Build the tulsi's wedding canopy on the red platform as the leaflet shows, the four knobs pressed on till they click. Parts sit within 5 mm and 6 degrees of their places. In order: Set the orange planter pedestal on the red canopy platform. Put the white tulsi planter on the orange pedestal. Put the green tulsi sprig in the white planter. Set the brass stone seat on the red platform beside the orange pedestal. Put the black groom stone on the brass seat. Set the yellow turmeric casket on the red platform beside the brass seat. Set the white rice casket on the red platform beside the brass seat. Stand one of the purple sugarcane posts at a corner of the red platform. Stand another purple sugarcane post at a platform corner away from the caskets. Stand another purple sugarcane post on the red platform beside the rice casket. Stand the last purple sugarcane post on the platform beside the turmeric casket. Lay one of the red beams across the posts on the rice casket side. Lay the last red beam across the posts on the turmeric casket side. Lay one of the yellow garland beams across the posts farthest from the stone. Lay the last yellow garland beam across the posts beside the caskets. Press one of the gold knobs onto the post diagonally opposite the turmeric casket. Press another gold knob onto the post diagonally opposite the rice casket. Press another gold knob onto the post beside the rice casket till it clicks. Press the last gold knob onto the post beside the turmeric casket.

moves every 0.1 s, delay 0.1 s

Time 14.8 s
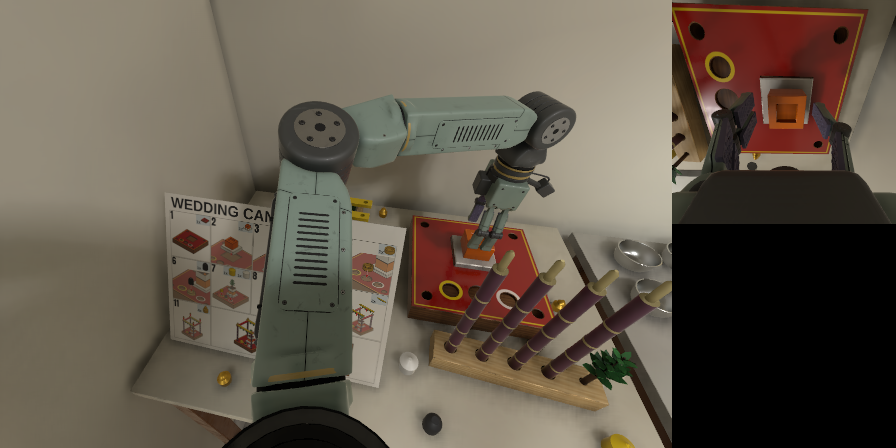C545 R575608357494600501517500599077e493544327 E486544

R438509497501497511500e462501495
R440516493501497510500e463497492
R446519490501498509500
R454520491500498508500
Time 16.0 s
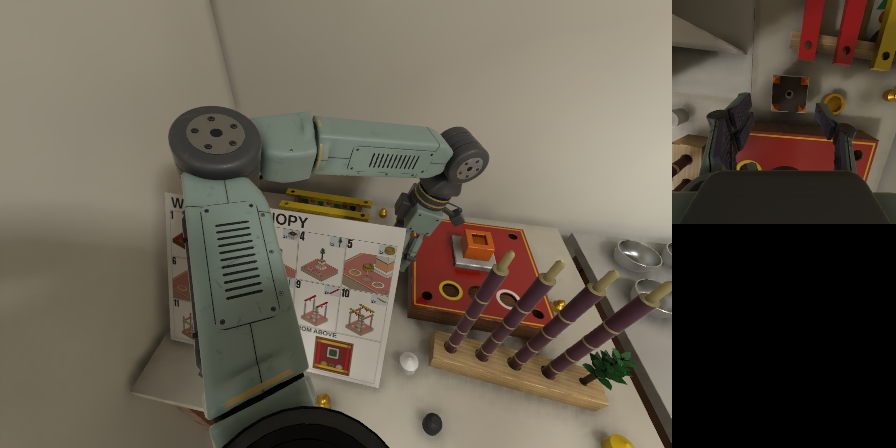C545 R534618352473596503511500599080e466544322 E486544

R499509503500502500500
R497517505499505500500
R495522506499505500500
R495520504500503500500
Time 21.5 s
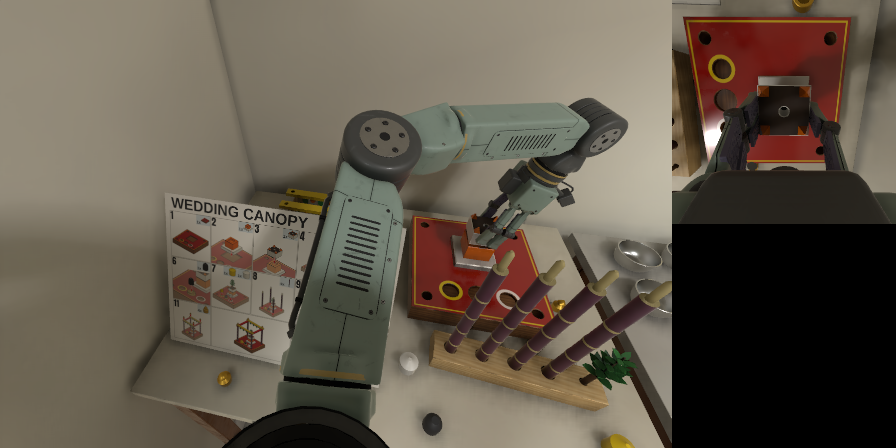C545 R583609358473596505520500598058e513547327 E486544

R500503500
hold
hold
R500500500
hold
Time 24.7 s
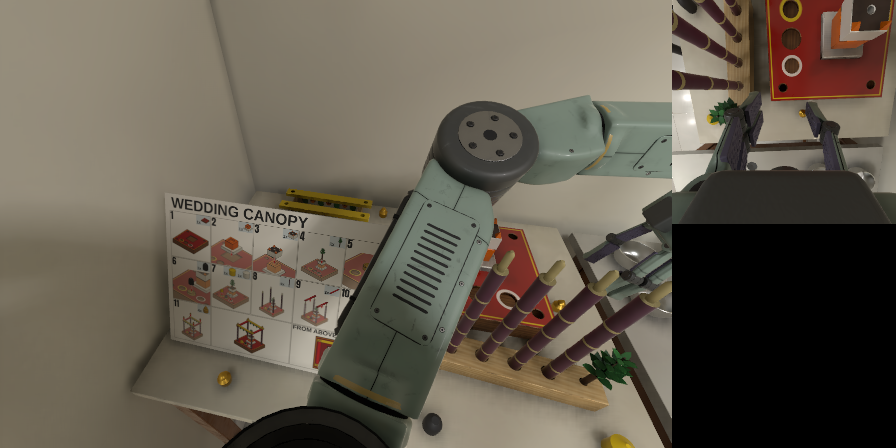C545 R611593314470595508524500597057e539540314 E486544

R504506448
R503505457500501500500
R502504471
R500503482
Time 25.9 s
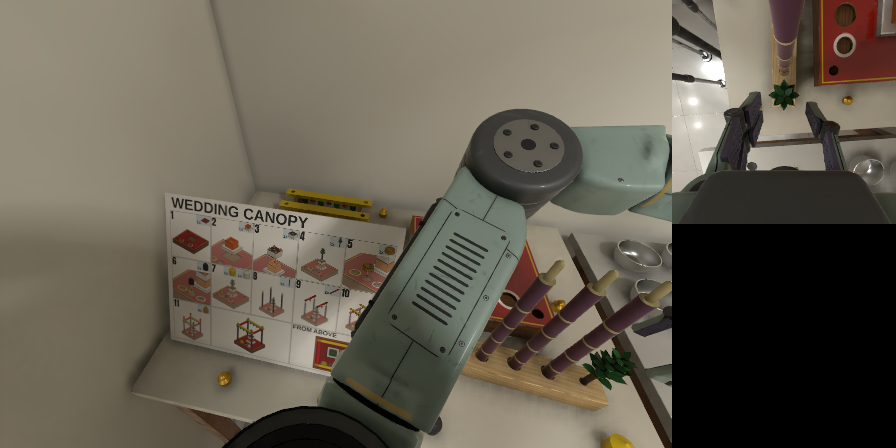C545 R612598287468594509527500596057e546540310 E486544

R492521502
R493518502e495503505
R494515502
R497508501
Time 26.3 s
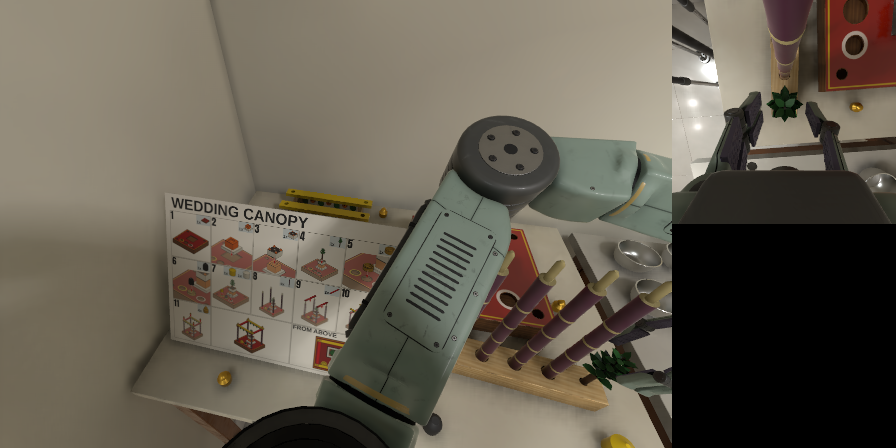C545 R609607288468594509527500596057e543543313 E486544

R499503500
hold
R500500500500500500468
hold
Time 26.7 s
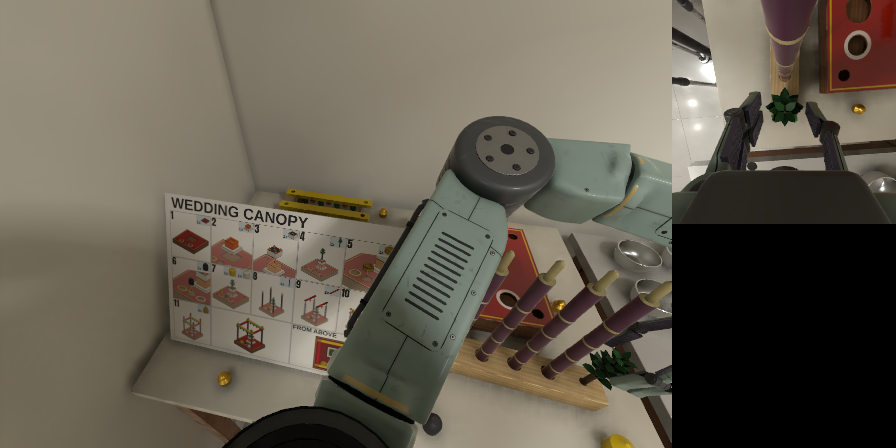C545 R608608288468594508527500596057e543543313 E486544

hold
hold
hold
hold
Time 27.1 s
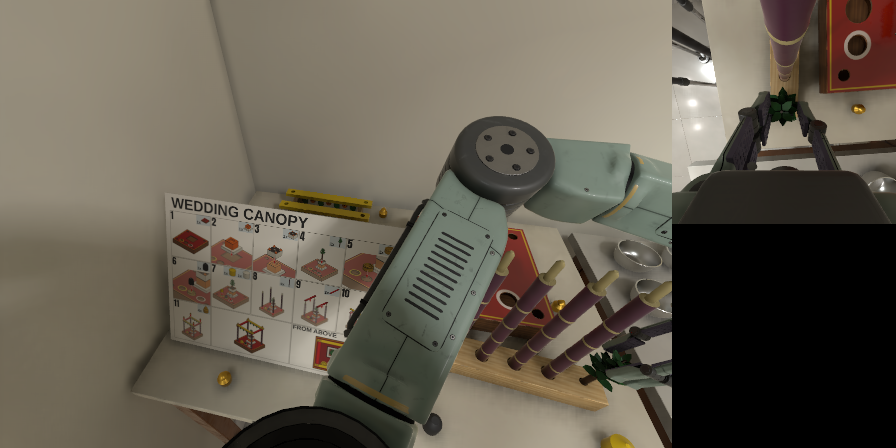C545 R608608288468594508527500596033e543543313 E486544

hold
hold
hold
hold
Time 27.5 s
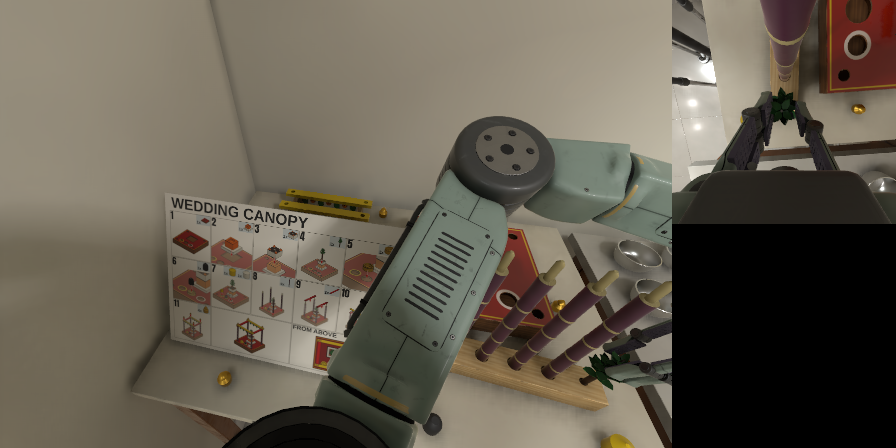C545 R608608288468594508527500596029e543543313 E486544

hold
R500493500
R500487500
R500483500
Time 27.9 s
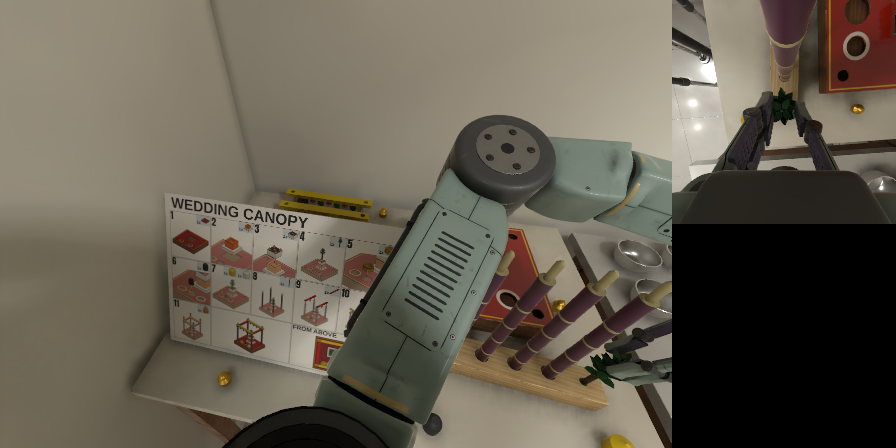C545 R608606288468594508527501596027e543543313 E486544

R500482501
R501477503
R504473508
R510470520
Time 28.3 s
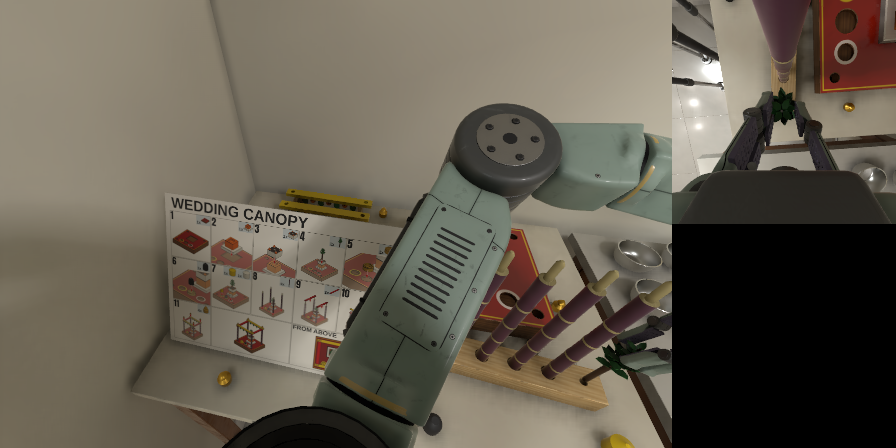C545 R608598289468594508527501596027e542539312 E486544

R514470533
R515471546
R511472553
R497474554501500499500
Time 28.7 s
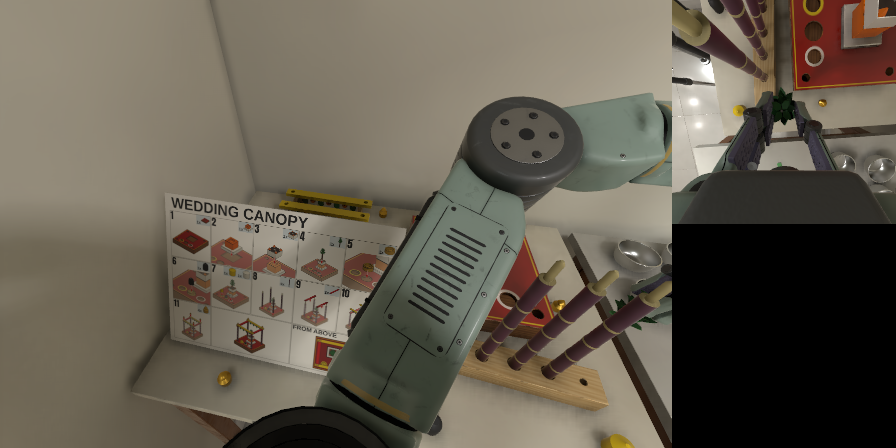C545 R614586304468594508527501596027e544537310 E486544

R482474553
R467476549
R458479545500500500500e462484512
R456481546500499500500e462484510
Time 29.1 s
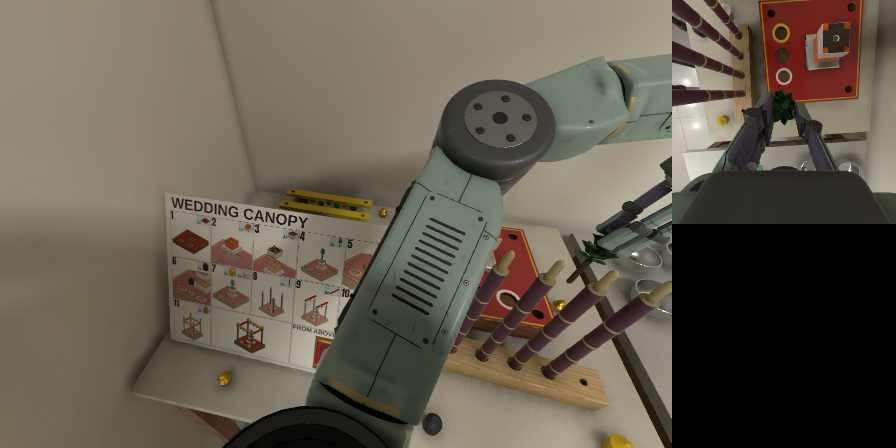C545 R605575325469595508527500596027e537534312 E486544

R460483547e469487506
R466486548e477492504
R471489547e484496503
R476496541
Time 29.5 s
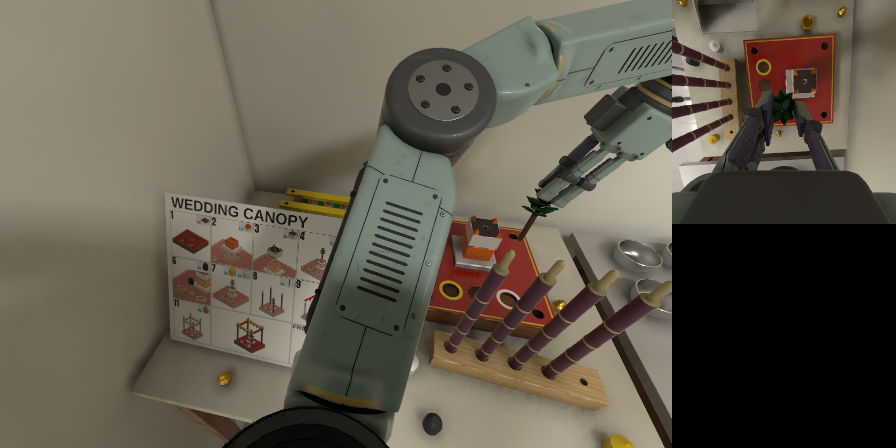C545 R589568345470595508526500597027e524528315 E486544

R481503534
R489509522
R495510511
R499508504
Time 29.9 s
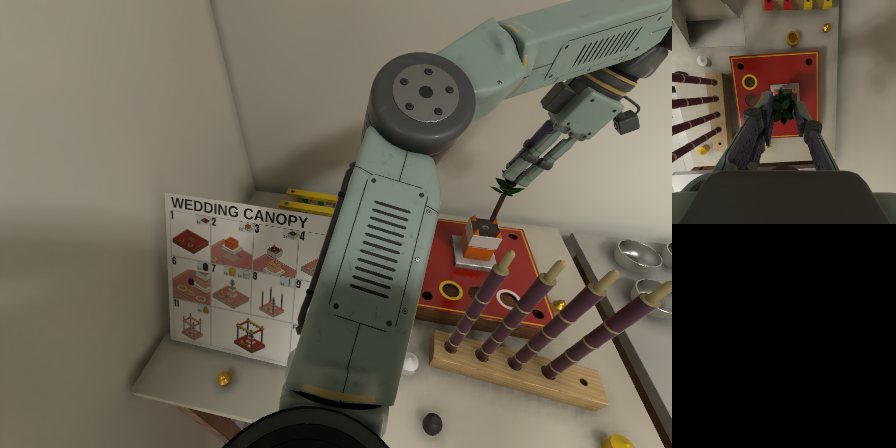C545 R582570357469595508526501597027e520530317 E486544

R500505501
hold
hold
hold
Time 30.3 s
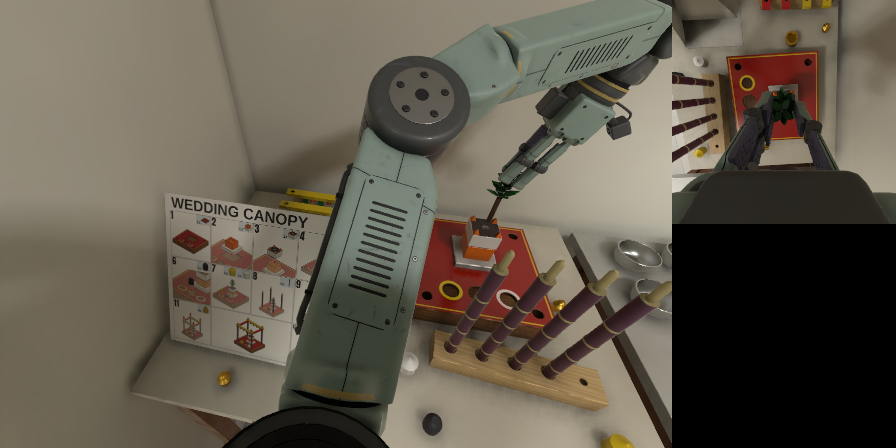C545 R582572358469595508526500597027e519531318 E486544

R501501500500499500500
R501502500500498500500
R501503500500498500500
R500503499500498500500
R501503499500497500500
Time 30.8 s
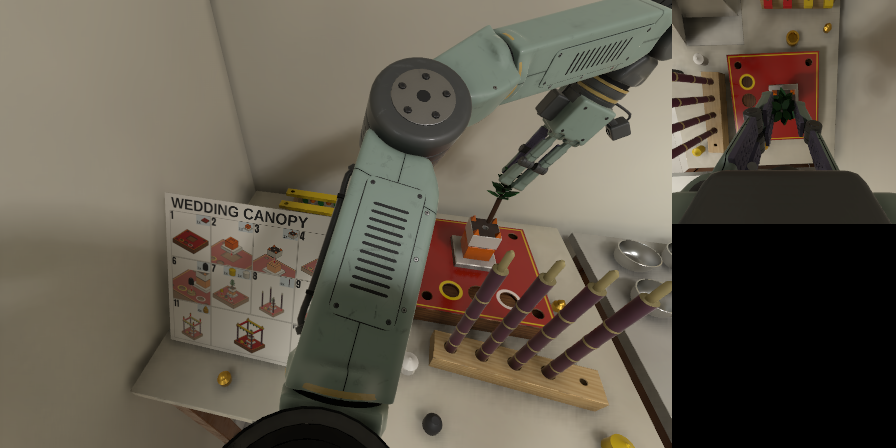C545 R582572358469595508524500597027e520531318 E486544

R501503500500497501500
R501504500
R500505500500499500500
R500505500
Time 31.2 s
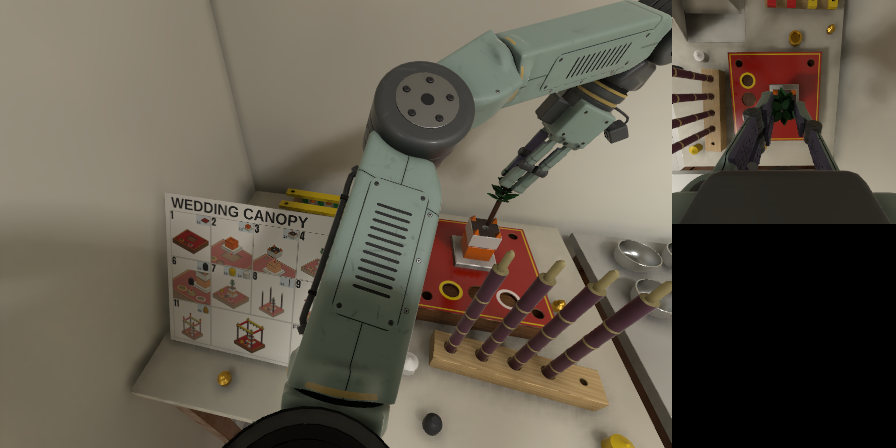C545 R583574358468594506521500598027e521532318 E486544

R500505500
R500505500
R499506500
R500506500
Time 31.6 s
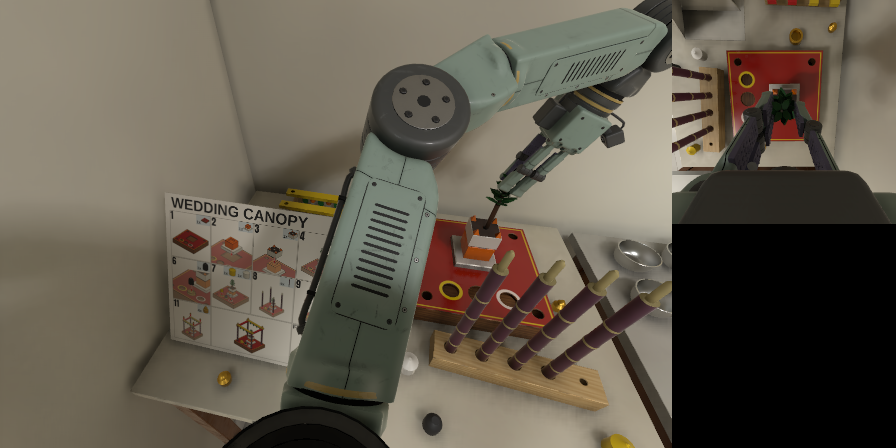C545 R583576358468595506520500598027e520533319 E486544

R500506500
R500506500
R500505500
R500505500
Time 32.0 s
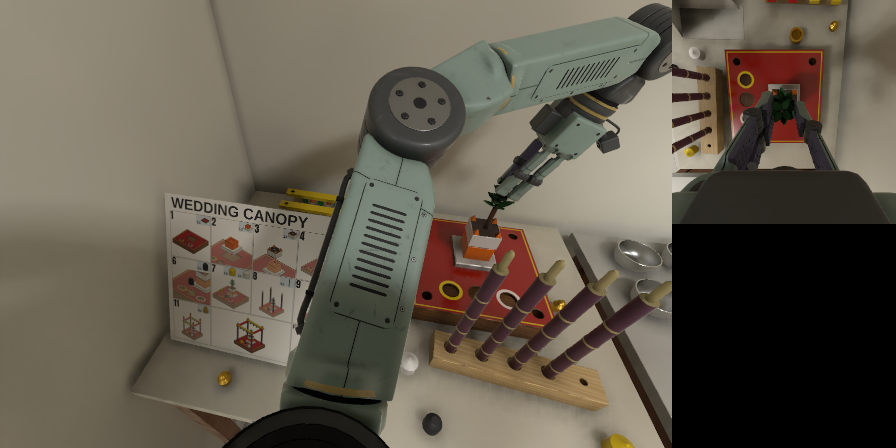C545 R583579358468595506520500598027e519533319 E486544

R500506500
R500506500
R500506500
R500505500
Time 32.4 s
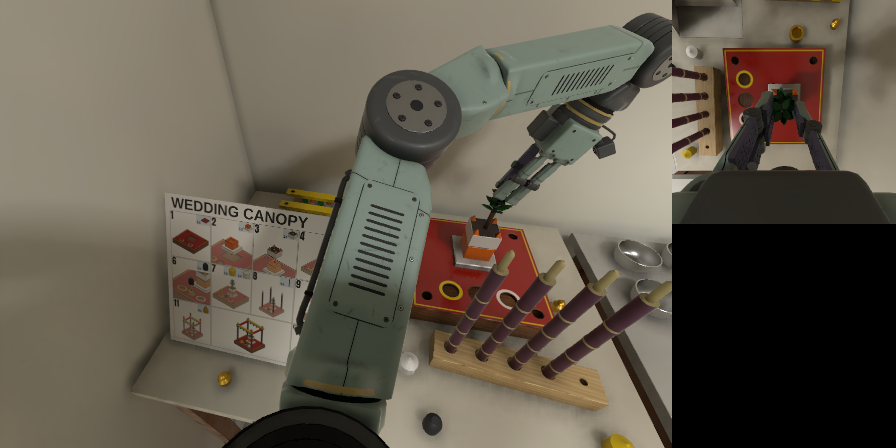C545 R583581358468595506520500598027e519534320 E486544

R500505500
R500505500
R500506500
R500506500
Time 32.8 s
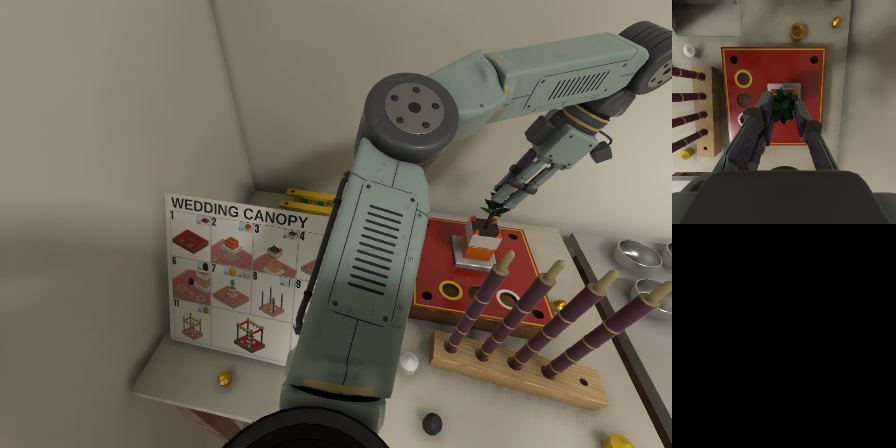C545 R583583358468595506520500598027e519535321 E486544

R500506500
R500504500
hold
hold
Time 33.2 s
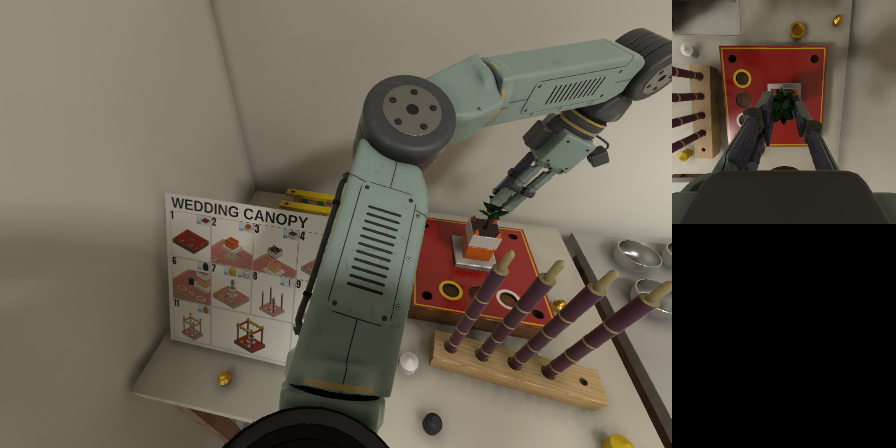C545 R583585358468595507520500598027e518536321 E486544

R500502500
R500500500500500500526
hold
hold
hold
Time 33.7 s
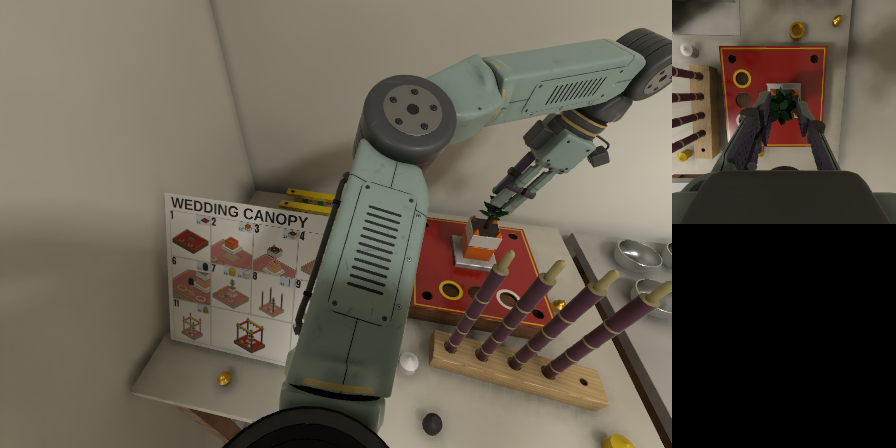C545 R583585358468595507520500598036e518536321 E486544

hold
hold
R499499500
R496494500
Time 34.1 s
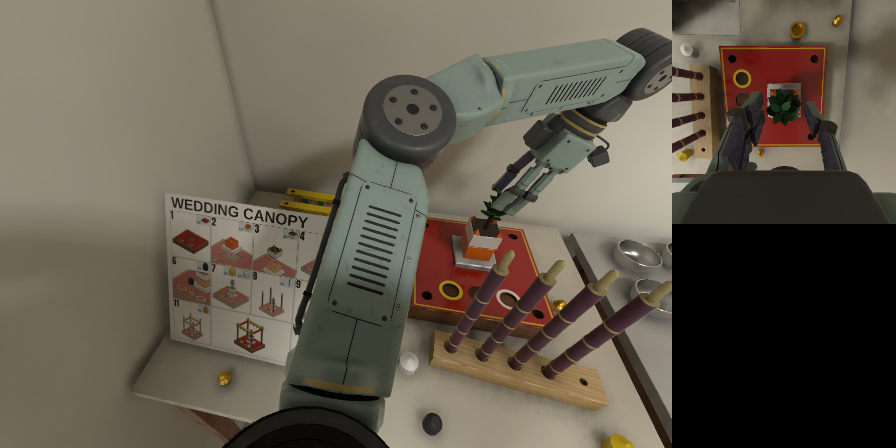C545 R583585357468595507520500598053e518536321 E486544

R491489501500500499500
R481488501500501498500
R469491502499502496510
R457498504498502495500
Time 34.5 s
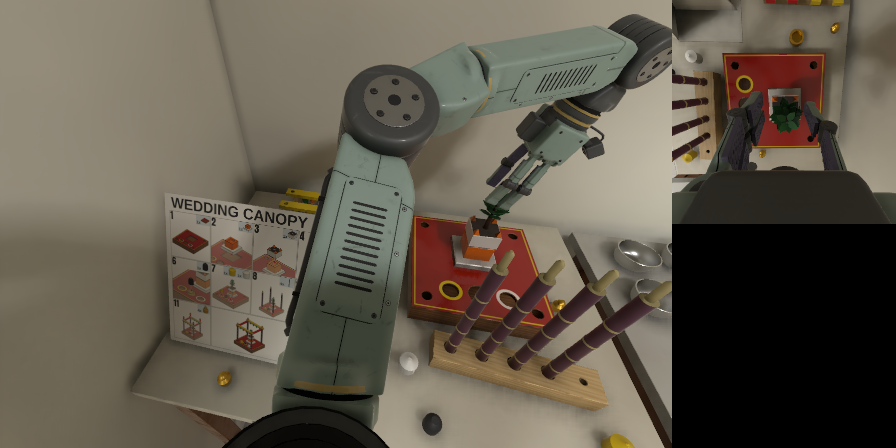C545 R577581358470595507521499598053e514533321 E486544

R450505506498503493500
R451519510498503492500e436512505
R456532514497503491500e442527508
R463544519497503492500e454533509
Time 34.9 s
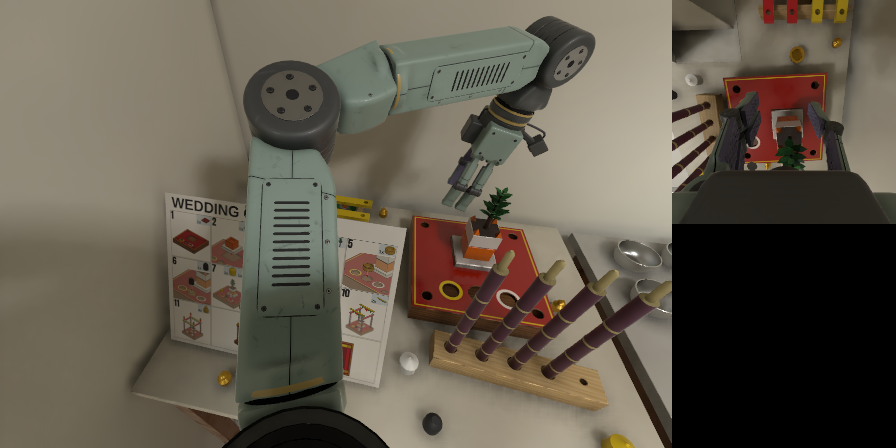C545 R558585361481598506525499597063e490533322 E486544

R469549523497503494500
R474548524
R476548524499500499500
R483541518500500499500
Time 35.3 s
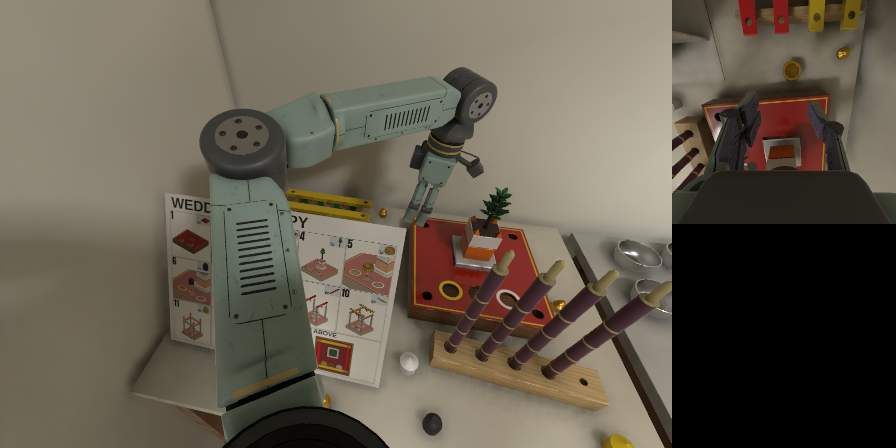C545 R545605370488599503528501596063e474546325 E486544

R488536511
R493526505501500500500
R495517502
R498509501
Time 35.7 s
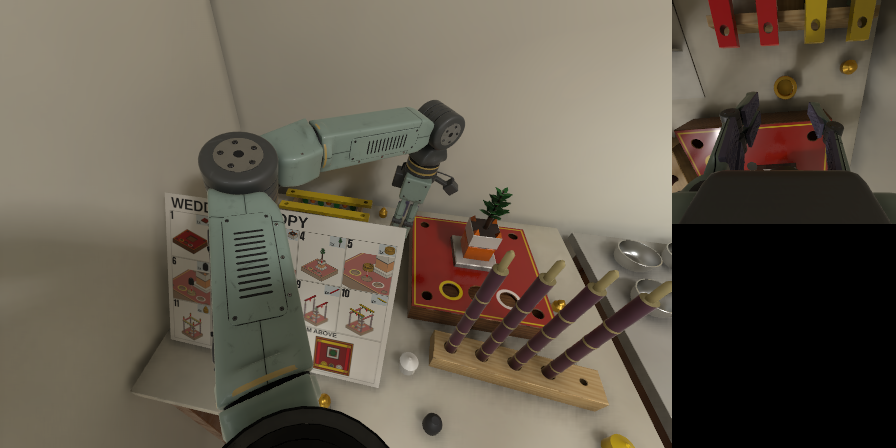C545 R540619375489599503528500596063e470554326 E486544

R499504501
hold
R500500500
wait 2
Re502493499
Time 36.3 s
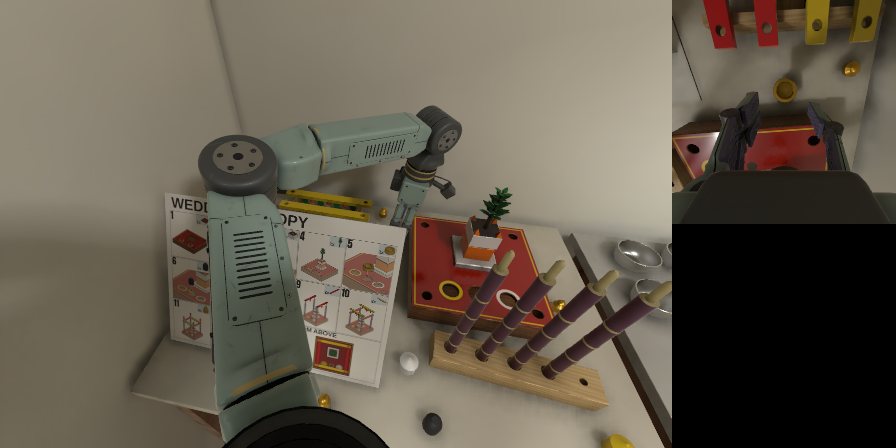C545 R540620375489599503528500596063e469555326 E486544

Re506478496
Re509467493
Re512464491
Re514466490
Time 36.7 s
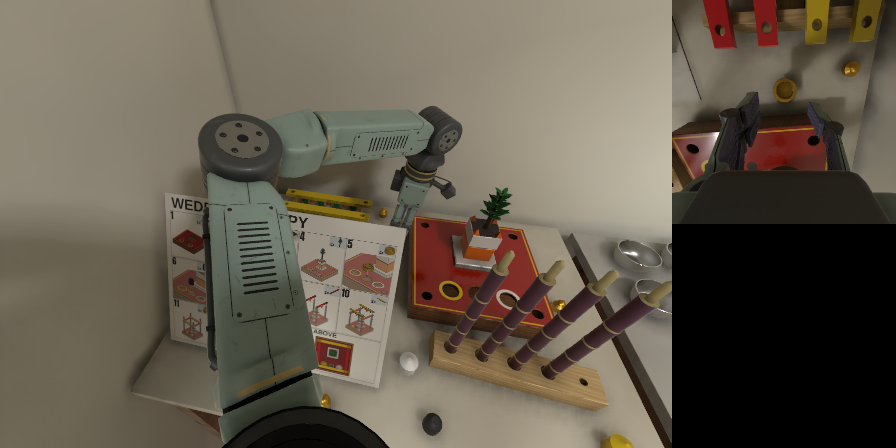C545 R540621375488599504528500596063e471547325 E486544

Re516468490
Re517470490
Re515476491
hold
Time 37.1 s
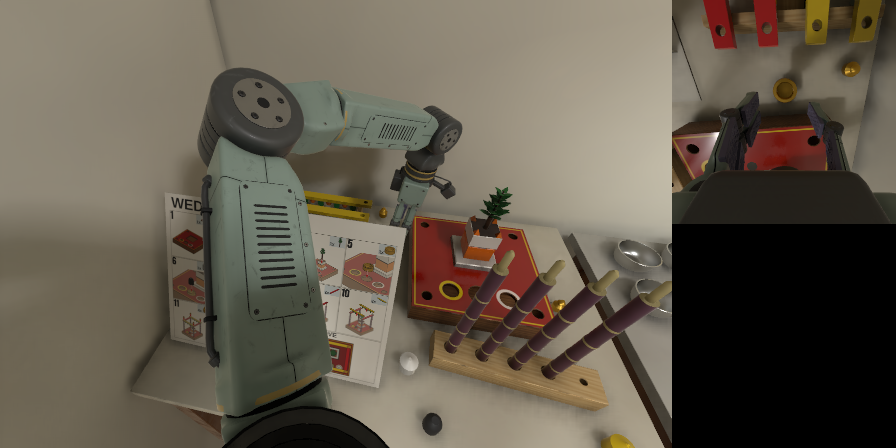C545 R540621375488599504528500596063e478534321 E486544

hold
hold
R499509501e496509504
R497518502e492519509
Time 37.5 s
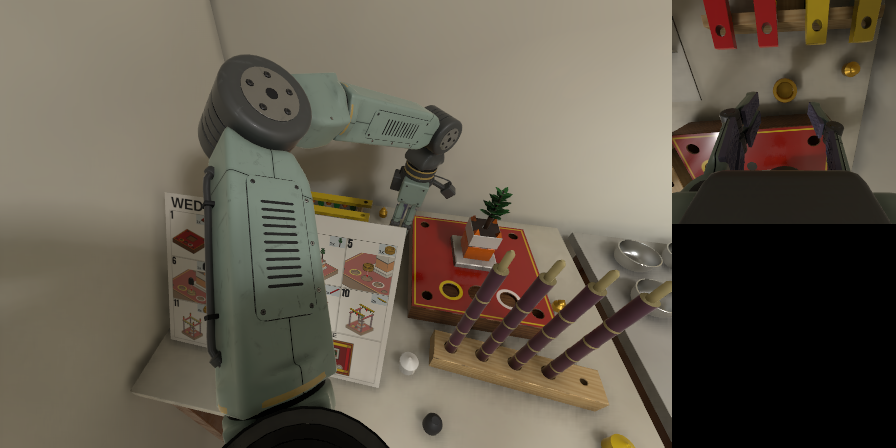C545 R540620375489599504528500596063e480531319 E486544

R496523502499500500500e490524510
R496521502e490524509
R496519501e490524508
R496518501e490523507
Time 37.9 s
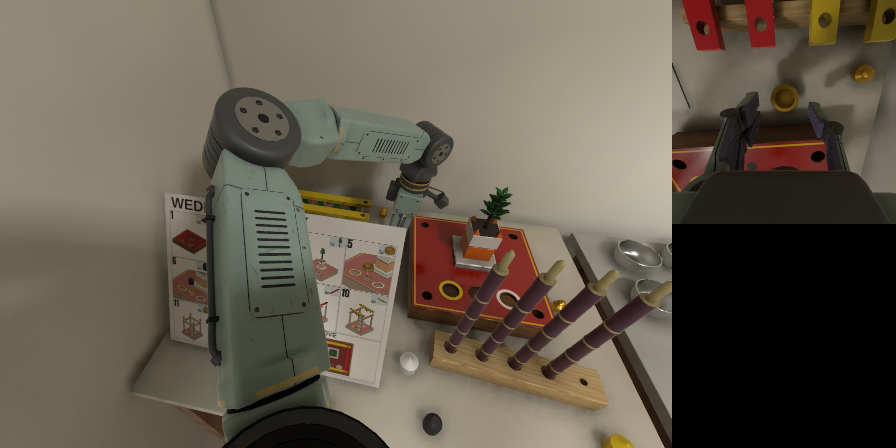C545 R538629376489599503528501596063e476539323 E486544

R498515501e494517505
R498513501
hold
R499502500
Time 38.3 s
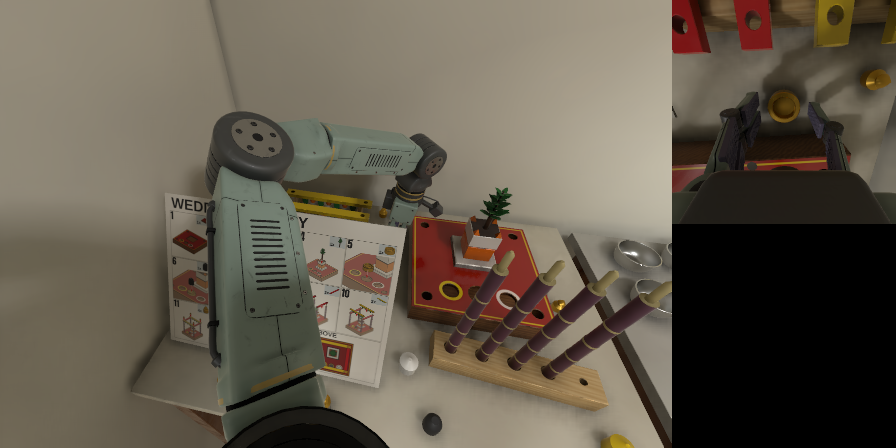C545 R537636376489599503528501596063e474547325 E486544

hold
R500500500500500500471
hold
hold
hold
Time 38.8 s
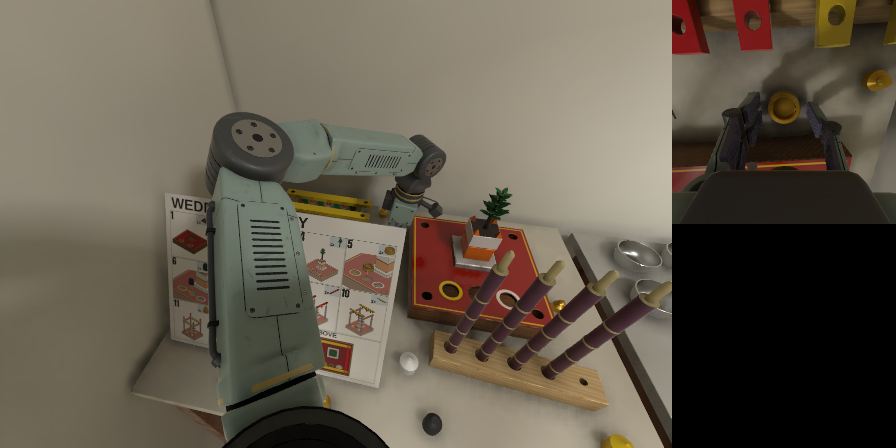C545 R537636376489599503528501596056e473547325 E486544

hold
hold
hold
hold
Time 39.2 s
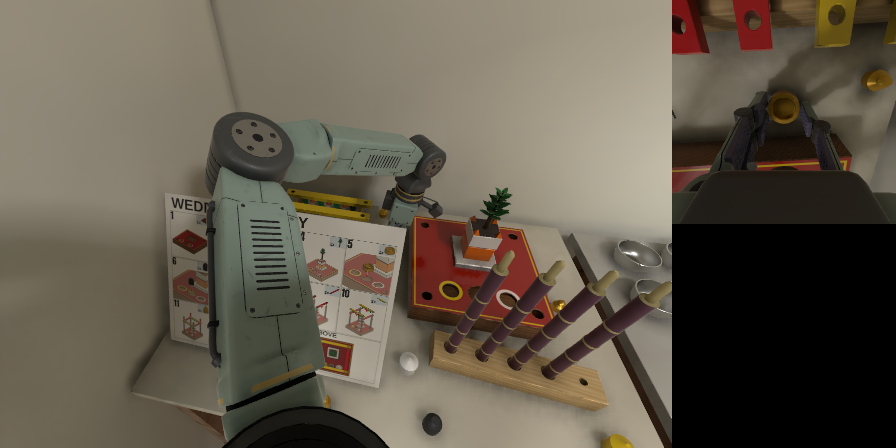C545 R537636376489599503528501596042e473547325 E486544

R500500500500500500490
hold
hold
hold
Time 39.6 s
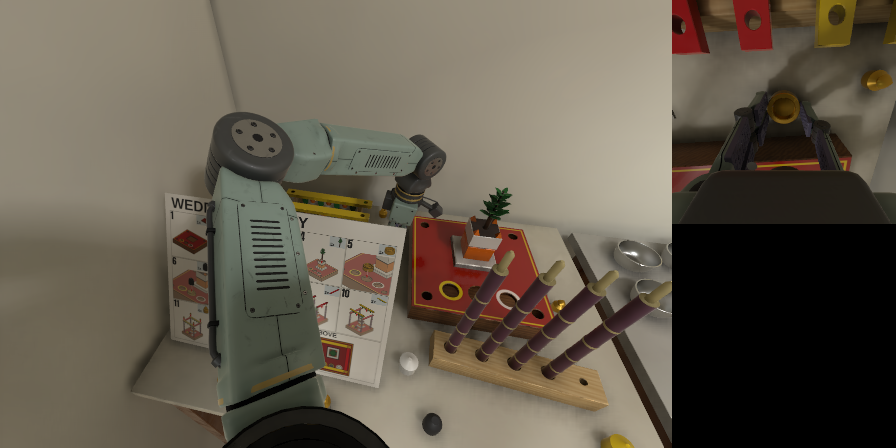C545 R537636376489599503528501596041e473547325 E486544

hold
R500491500
R500481499501500500500e495496497
R502469495e490500497
R504464489e489502497
R510462477e490500497
